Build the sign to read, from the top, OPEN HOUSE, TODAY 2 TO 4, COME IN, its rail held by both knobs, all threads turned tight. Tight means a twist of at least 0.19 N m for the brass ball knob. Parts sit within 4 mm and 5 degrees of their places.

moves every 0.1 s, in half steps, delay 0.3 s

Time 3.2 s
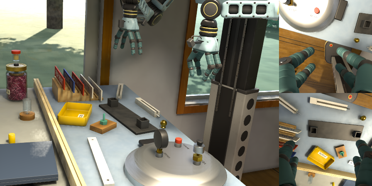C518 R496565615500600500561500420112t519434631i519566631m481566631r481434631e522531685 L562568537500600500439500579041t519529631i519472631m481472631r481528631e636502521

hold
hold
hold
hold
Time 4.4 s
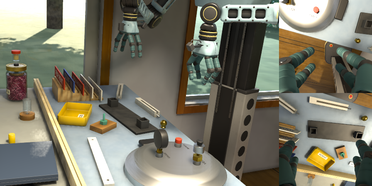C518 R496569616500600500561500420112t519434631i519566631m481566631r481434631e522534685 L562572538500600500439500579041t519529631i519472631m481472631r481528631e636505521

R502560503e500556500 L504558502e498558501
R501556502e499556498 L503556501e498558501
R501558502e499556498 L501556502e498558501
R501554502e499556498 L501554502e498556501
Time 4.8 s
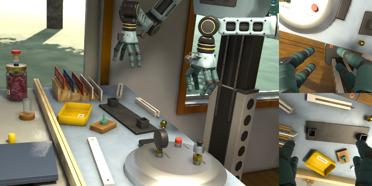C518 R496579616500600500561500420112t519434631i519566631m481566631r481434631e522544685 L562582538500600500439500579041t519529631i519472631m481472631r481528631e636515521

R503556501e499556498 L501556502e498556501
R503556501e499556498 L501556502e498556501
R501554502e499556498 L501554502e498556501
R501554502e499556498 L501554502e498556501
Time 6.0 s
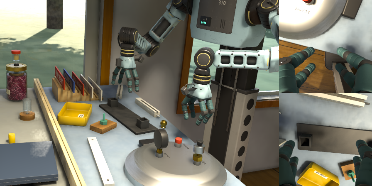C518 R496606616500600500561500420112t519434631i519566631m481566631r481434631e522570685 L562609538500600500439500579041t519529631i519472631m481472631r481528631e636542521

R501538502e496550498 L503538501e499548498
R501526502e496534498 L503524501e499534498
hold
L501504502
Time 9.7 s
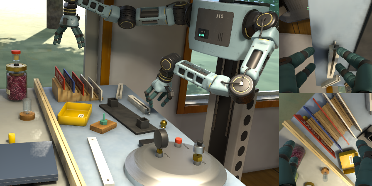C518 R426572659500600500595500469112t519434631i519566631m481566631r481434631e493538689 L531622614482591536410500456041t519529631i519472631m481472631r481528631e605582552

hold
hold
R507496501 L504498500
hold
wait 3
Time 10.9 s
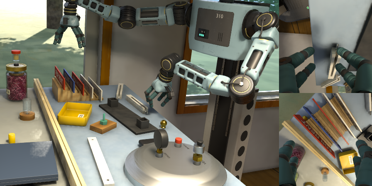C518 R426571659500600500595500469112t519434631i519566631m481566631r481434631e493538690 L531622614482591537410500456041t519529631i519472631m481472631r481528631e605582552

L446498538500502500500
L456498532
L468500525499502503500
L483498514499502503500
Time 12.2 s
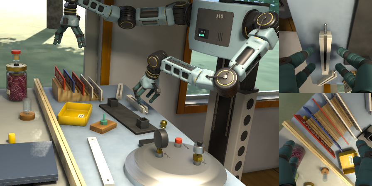C518 R426571659500600500595500469112t519434631i519566631m481566631r481434631e493538690 L519622623483591537409500458041t519529631i519472631m481472631r481528631e592579561

L502548499e509512516
L503540501
L504528500
L504516500
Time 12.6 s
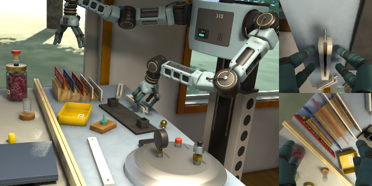C518 R426571659500600500595500469112t519434631i519566631m481566631r481434631e493538690 L519628623483591537409500458041t519529631i519472631m481472631r481528631e593580562

hold
L502502499
hold
Lt500499500
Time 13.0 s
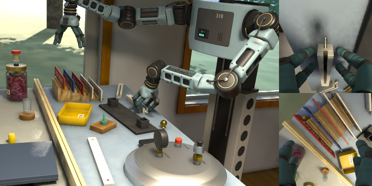C518 R426571659500600500595500469112t519434631i519566631m481566631r481434631e493538690 L519632623483591537409500458041t519529631i519472631m481472631r481528631e594582564

hold
Lt500495500i500505500m500505500r500495500
hold
Lt500495500m500505500r500495500
Lt500495500i500505500m500505500r500495500
Lt500495500i500505500m500505500r500495500
Lt500495500i500505500m500505500r500495500
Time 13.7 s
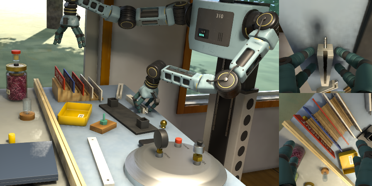C518 R426571659500600500595500469112t519434631i519566631m481566631r481434631e493538690 L519632623483591537409500458039t518527631i519472631m481473631r481527631e594582564

Lt500495500i500506500m500505500r500495500
Lt500494500m500501500r500499500
Lt500499500i500506500
Li500506499
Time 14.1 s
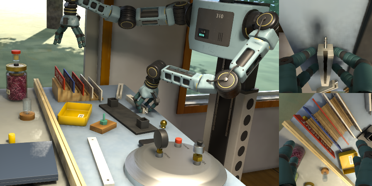C518 R426571659500600500595500469112t519434631i519566631m481566631r481434631e493538690 L519632623483591537409500458031t518521631i519474631m481479631r481521631e594582564

Lt500492497i500511497m500513496r500488496
Lt500480492i500528488m500530487r500471487
Lt500470484i500540476m500542474r500458474
Lt500470483i500544472m500545470r500457471
L502502499501500502500m500545469
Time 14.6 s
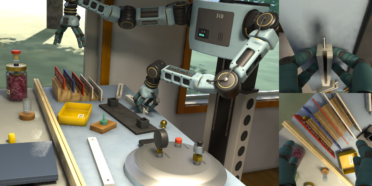C518 R426571659500600500595500469112t519434631i519566631m481566631r481434631e493538690 L519632623483592537409500458025t518519632i519478632m481479632r481520632e594582564

L502496499
L502486499t500472484
L500470500500504500500
L498454501497508499500t500477488i500537478m500539476r500464478
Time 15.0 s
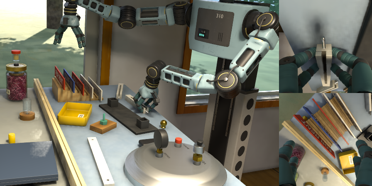C518 R426571659500600500595500469112t519434631i519566631m481566631r481434631e493538690 L519632623483591537409500458020t518516630i519479631m481480631r481517631e594582564

L497444502492516498500t500480491i500533483m500535481r500469483
L494440501488524495500t500478490i500535481m500537479r500467481
L492440493484532496500t500475488i500539478m500540475r500463477
L493442483481538495500t500473485i500542474m500543471r500460473
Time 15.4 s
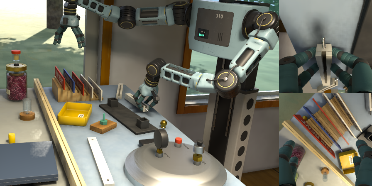C518 R426571659500600500595500469112t519434631i519566631m481566631r481434631e493538690 L518629623484592537409500460020t518516630i519479631m481480631r481517631e593581563

L493444476479542496500t500472484i500543472m500545469r500458471
L492442474477544497500
L492444474477544497500
L494444478477544499500
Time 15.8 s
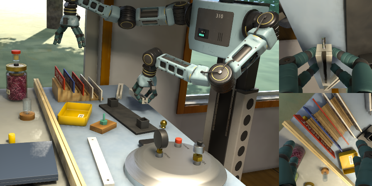C518 R426571659500600500595500469112t519434631i519566631m481566631r481434631e493538690 L517620622491595531403500474020t518516630i519479631m481480631r481517631e586575563

L494446478478544501500
L494446481478544501500
L494446481477544504500
L493448483477544504500e466440501
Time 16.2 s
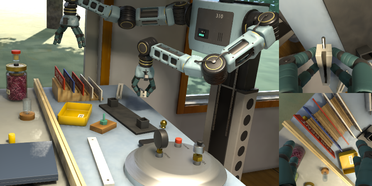C518 R426571659500600500595500469112t519434631i519566631m481566631r481434631e493538690 L516611617499598520400500498020t518516630i519479631m481481631r481517631e579567563

L493454483478546506500e471442498
L491458484477546508500e474438494
L492462486480544509500e477440492
L493464488481544511500
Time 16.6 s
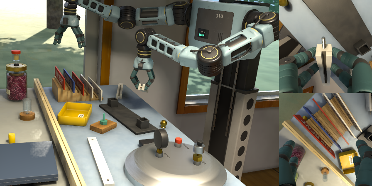C518 R426571659500600500595500469112t519434631i519566631m481566631r481434631e493538690 L514603614501600508403500523020t518516630i519479631m481481631r481517631e574559563

L491466489481544511500
L491468489482544513500
L492470491480544514500
L491470492483544514500
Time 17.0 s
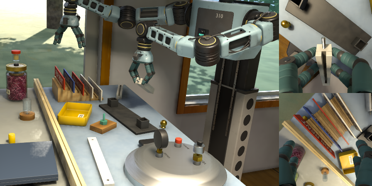C518 R426571659500600500595500469112t519434631i519566631m481566631r481434631e493538690 L513597612498600497410500544020t518516630i519479631m481481631r481517631e570550562

L492472493484544516500
L490472494485544518500
L491474496486544520500
L491474496488544519500
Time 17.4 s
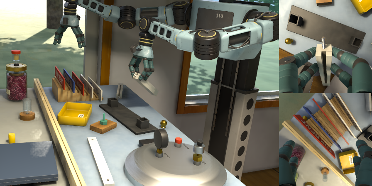C518 R426571659500600500595500469112t519434631i519566631m481566631r481434631e493538690 L510592610488598487426500567020t518516630i519479631m481481631r481517631e569544561

L489476497489544520500
L488476500489544520500
L488478500490544522500
L489478501491544521500
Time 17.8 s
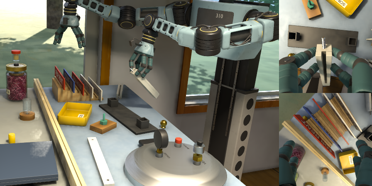C518 R426571659500600500595500469112t519434631i519566631m481566631r481434631e493538690 L508588609474595483444500583020t518516630i519479631m481481631r481517631e569541558

L488480500494544522500
L488482502494546522500
L486484503497546523500t500473485i500543471m500545468
L487484505497544523500
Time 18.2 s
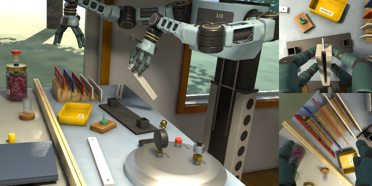C518 R426571659500600500595500469112t519434631i519566631m481566631r481434631e493538690 L505584609460590486466500594020t518516630i519479631m481481631r481517631e570538553

L486484508499544523500
L485484506502544524500
L483486507502544524500
L484488509504544523500
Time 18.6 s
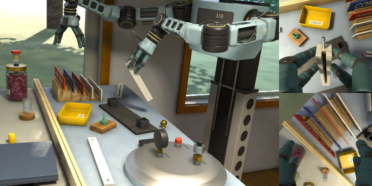C518 R426571659500600500595500469112t519434631i519566631m481566631r481434631e493538690 L503582610448585494488500599020t518516630i519479631m481481631r481517631e573536548

L484488512504546523500
L482488513507546524500
L482488513508544523500
L480490514510544522500e523526480
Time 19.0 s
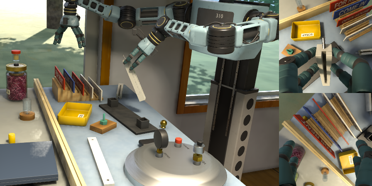C518 R426571659500600500595500469112t519434631i519566631m481566631r481434631e493538690 L499579611437577510515500599020t518516630i519480631m481481631r481517631e577537543

L480490514512544521500e521526484
L479492516512546521500
L478496517514546520500
L477498520514544520500
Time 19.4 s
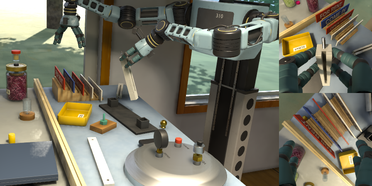C518 R426571659500600500595500469112t519434631i519566631m481566631r481434631e493538690 L495578614433568529539500592020t518516630i519480631m481481631r481517631e581539538

L477500520515544519500
L475502521517542518500
L473504522517542518500
L474506524519540517500
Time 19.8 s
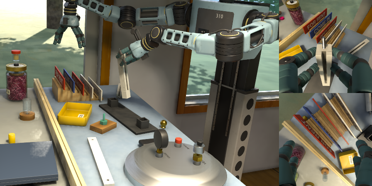C518 R426571659500600500595500469112t519434631i519566631m481566631r481434631e493538690 L492577618436558550561499579020t518516630i519480631m481481631r481517631e582541537

L476510527516536516500t500475488i500541475m500543472r500461474
L484516528513530511500t500481492i500534482m500536479r500468481
L490518522509520508500i500533483m500535480r500468482
L496516514t500479491i500535481m500537478r500466480
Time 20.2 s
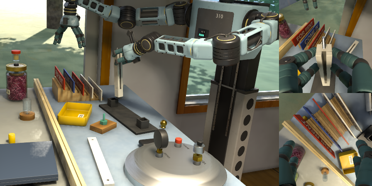C518 R426571659500600500595500469112t519434631i519566631m481566631r481434631e493538690 L487578622445548569578499563020t518516630i519480631m481481631r481517631e581546541

Lt500476488i500538477m500540474r500463476
L504504500t500474486i500542473m500544470r500460472
Lt500472485i500543471m500545468r500458470
hold
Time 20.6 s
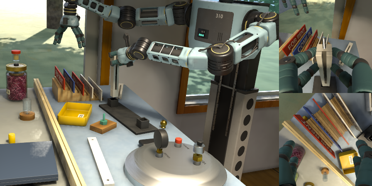C518 R426571659500600500595500469112t519434631i519566631m481566631r481434631e493538690 L484580625453541578586500552021t518516630i519480631m481480631r481517631e579555548

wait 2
L503500501498500501500
L503502501498500504500
L504506500496498505500
L504510500
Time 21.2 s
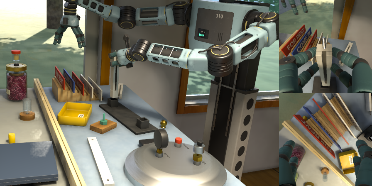C518 R426571659500600500595500469112t519434631i519566631m481566631r481434631e493538690 L484581626453540579586500551020t518516630i519480631m481481631r481517631e579556548

L504514500497498502500
L504518500
L504524500498500501500
L504528500
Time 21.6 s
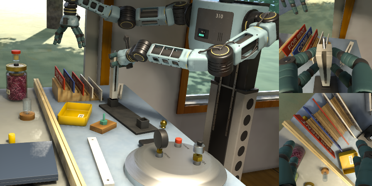C518 R426571659500600500595500469112t519434631i519566631m481566631r481434631e493538690 L484582626452541578585502552020t518516630i519480631m481481631r481517631e580556548

L504532500
L503532501
L503530501
L503524501
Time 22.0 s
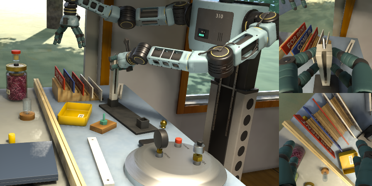C518 R426571659500600500595500469112t519434631i519566631m481566631r481434631e493538690 L484585626452541577585503552020t518516630i519480631m481481631r481517631e580558549

L503516498
L504510500
hold
Lt500473486
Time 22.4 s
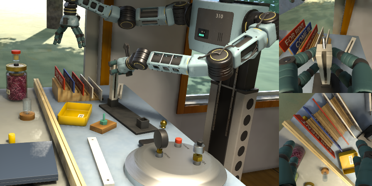C518 R426571659500600500595500469112t519434631i519566631m481566631r481434631e493538690 L484591626452542577585503552020t518516630i519480631m481481631r481517631e581560551

hold
hold
Rt500512500i500488500m500488500r500512500 L502502499t500486494i500525489m500526488r500476488
L502500499t499500500i500499500m500499500r500499500
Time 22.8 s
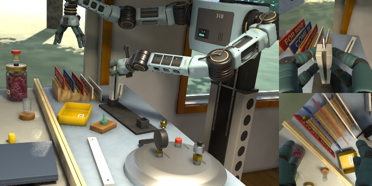C518 R426571659500600500595500469112t519434631i519566631m481566631r481434631e493538690 L485592626451541577585503552020t518516630i519480631m481481631r481517631e581561551

Rt500511500i500489500m500489500r500511500 Lt500502500i500498500m500498500r500502500
R503498501500502500500t500510499i500490499m500490499r500510499 L503498501t500504500i500496500m500496500r500504500
R504498500500516500500t500511500i500490500m500489500r500510500 L505492497t500511500i500491500m500491500r500511500
R504498500500536500500t500511500i500489500m500489500r500511500 L509480492t500513500i500489500m500490499r500512499
R504498500500562500500t500512500i500489500m500489500r500511500 L516464479t500509500i500495500m500494500r500508500
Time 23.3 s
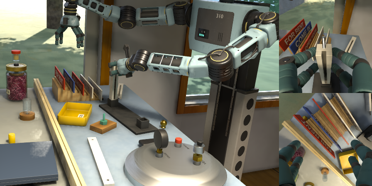C518 R426571659500600500595500469093t519446631i519555632m481555632r481445632e493538690 L484592626452541577585503552024t518518631i519477631m481478632r481519631e581561551

R504498500500584500500t500512500i500489500m500489500r500511500 L523450468t500503500i500499500
R504498500500604500500t500512500i500489500m500489500r500511500 L535436457497502499500
R504498500500618500500t500505500i500489500m500489500r500511500 L546428448496506498500
R504498500500626500500t500505500i500495500m500495500r500505500 L563430441490512494500i500501500
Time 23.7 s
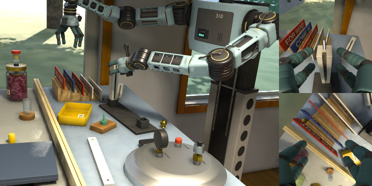C518 R426571659500600499589500454068t519459631i519543631m481543631r481457631e493539690 L485590625451542577585503552045t518530631i519469631m481470631r481529631e581560549

R504498500500630500500i500495500m500495500r500505500 L577436438485516490500
R504498500500632500500t500505499i500494499m500494499r500506499 L594446435480522489500
R504498500500632500500t500513497i500481495m500481495r500519495 L605452433474526487500
R504498500500632500500t500504499i500494499m500493499r500506499 L613458431471528486500e550440442
